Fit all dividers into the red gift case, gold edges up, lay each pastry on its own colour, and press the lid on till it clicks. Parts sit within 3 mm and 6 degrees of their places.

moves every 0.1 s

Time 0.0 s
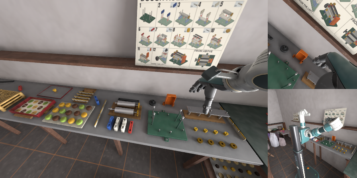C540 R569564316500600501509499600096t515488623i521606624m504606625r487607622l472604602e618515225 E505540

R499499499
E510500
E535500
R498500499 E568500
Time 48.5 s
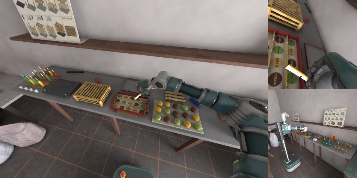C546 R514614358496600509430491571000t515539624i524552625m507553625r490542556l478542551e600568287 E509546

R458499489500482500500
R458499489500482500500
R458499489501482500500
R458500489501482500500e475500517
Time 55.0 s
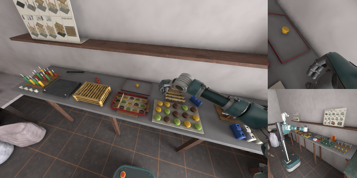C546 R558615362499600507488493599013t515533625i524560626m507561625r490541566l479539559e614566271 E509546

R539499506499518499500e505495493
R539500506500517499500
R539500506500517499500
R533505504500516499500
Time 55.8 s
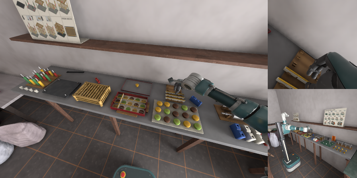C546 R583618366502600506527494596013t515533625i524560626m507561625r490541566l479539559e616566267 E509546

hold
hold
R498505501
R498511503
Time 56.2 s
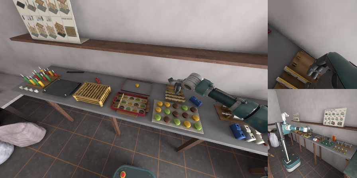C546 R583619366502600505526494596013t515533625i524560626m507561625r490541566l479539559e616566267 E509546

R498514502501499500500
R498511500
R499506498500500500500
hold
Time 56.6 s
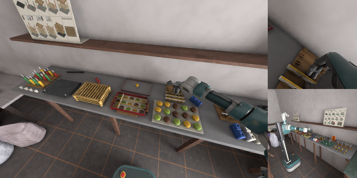C546 R583624367502600506526494596013t515533625i524560626m507561625r490541566l479539559e615569267 E509546

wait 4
R499498500
hold
hold
hold
Rt500507500i499494500m499496501
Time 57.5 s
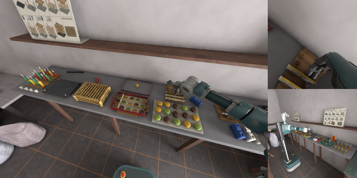C546 R583624367502600506526494596013t515533625i524560626m507561625r490541566l479539559e615568268 E509546

hold
Ri500494499m500495500
Rt500506499i500494499m500494499
R498493499m500494500
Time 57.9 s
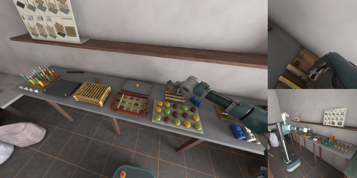C546 R583624367502600506526494596001t515539625i524554625m506555625r490541566l479539559e615568268 E509546

R498481499t500502499i499500500m500497500
R491475498501497500500t501507498i499499499m500500499
R479480494500491500500t501512496i499497498m500498497r500500497l500500498e501492501
R469487492500486500500t501514495i499495498m500497497e500494502
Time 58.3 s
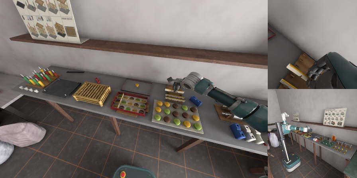C546 R578616366501600506520494598000t515541624i524554625m506554625r490541565l479539559e616566268 E509546

R464494492501484500500t501512496i499494498m499495497r500500497l501500497e499496503
R463498491501483500500t501511496r500500497l501501497
R463499491501482500500
R463500491500482500500r500500497l500500498
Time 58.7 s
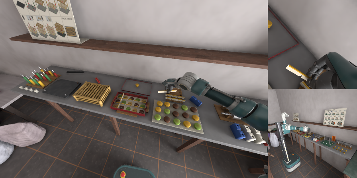C546 R563614363500600508495492600000t515541624i524554625m506554625r490540561l479540555e615565269 E509546

R463500491500482500500r500500497l500500498
R463499491501482500500
R462499490501482500500m500495498r500501497l500501498
R463499490501482500500
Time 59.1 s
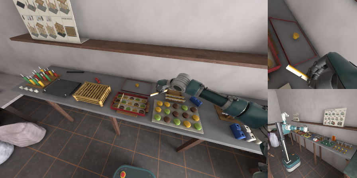C546 R547614360498600508468492594000t515541624i524554625m506554625r490540558l479540553e613566273 E509546

R463499491501482500500
R463499491500482500500r500501499l500501499e491498513
R463499491500482499500e489498515
R463499491501482500500e489500514
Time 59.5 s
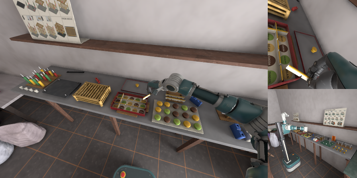C546 R531614356497600508443491582000t515541624i524554625m506555625r490542557l478541552e609566278 E509546

R463500491501482500500r499501499l500501499
R463499491501482500500
R463499491501482500500
R463499491500482500500
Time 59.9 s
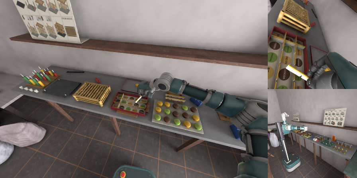C546 R515614353495599509423490563000t515541624i524554625m506555625r490542556l478542551e603567285 E509546

R463499491500482500500
R463499491501482500500
R463500491501482500500
R466504491501483500500e478503516
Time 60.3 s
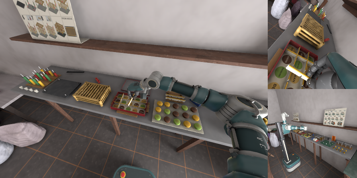C546 R499614349493599508409490540000t515541624i524554625m506555625r490542556l478542551e594568293 E509546

R471508493501485500500
R480508495500489500500
hold
hold
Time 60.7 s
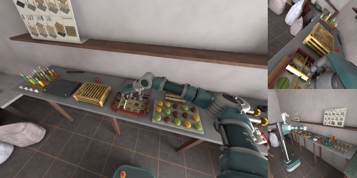C546 R491617347492599507404491525000t515541624i524554625m506555625r490542556l478542551e588570297 E509546

R500499499
hold
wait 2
R499501499
hold
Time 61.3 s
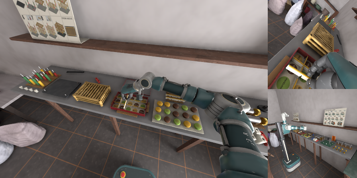C546 R491617347492599507404490525000t515541624i524554625m506555625r490542556l478542551e588570297 E509546

hold
hold
R499500500501502499500
R499501501501504499500
R499502500500503499500
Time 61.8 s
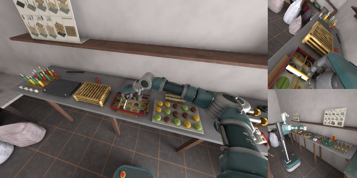C546 R491617348493599508404491528000t515541624i524554625m506555625r490542556l478542551e588569297 E509546

R499503499500502499500
R498504498
R498505497500500500500
R499506498499499500500t501510497i498493498r500501500
